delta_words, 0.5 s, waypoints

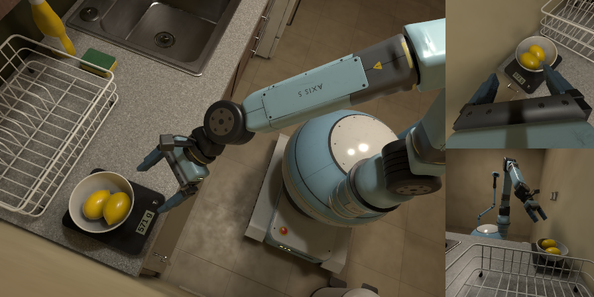R -74 638 186, -66 64 -39, -50 1 87, 94. Camera 1734, 10 91 41, 99 -11 0

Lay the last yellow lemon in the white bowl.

done
